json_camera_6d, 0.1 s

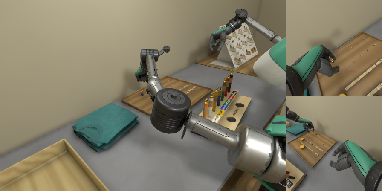R 404 -260 1034, -20 98 -5, -89 -16 43, 8, tips 15 30 124, 15 64 125, 6 44 74, -10 40 66, -22 39 59. L 36 -63 947, 28 76 58, 54 38 -75, 14, tips 15 -27 124, 15 -67 126, 7 -44 74, -10 -41 66, -22 -39 59. Base. Camera 489, -7 -87 -48
{"right": {"position": [0.404, -0.260, 1.034], "rotation": [-0.412, -0.130, -0.902, -0.888, -0.163, 0.430], "gripper": 0.008, "thumb": [0.015, 0.030, 0.124], "index": [0.015, 0.064, 0.125], "middle": [0.006, 0.044, 0.074], "ring": [-0.010, 0.040, 0.066], "little": [-0.022, 0.039, 0.059]}, "left": {"position": [0.036, -0.063, 0.947], "rotation": [0.794, -0.529, 0.301, 0.538, 0.379, -0.753], "gripper": 0.014, "thumb": [0.015, -0.027, 0.124], "index": [0.015, -0.067, 0.126], "middle": [0.007, -0.044, 0.074], "ring": [-0.010, -0.041, 0.066], "little": [-0.022, -0.039, 0.059]}, "base": [0.000, 0.000, 0.000]}

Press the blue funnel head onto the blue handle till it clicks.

{"right": {"position": [0.404, -0.260, 1.034], "rotation": [-0.412, -0.131, -0.902, -0.888, -0.163, 0.430], "gripper": 0.008, "thumb": [0.015, 0.031, 0.124], "index": [0.015, 0.063, 0.125], "middle": [0.006, 0.043, 0.074], "ring": [-0.010, 0.040, 0.066], "little": [-0.021, 0.039, 0.059]}, "left": {"position": [0.008, -0.065, 0.966], "rotation": [0.734, -0.523, 0.432, 0.642, 0.331, -0.691], "gripper": 0.014, "thumb": [0.015, -0.026, 0.124], "index": [0.015, -0.067, 0.126], "middle": [0.007, -0.044, 0.073], "ring": [-0.010, -0.041, 0.066], "little": [-0.021, -0.039, 0.059]}, "base": [0.000, 0.000, 0.000]}
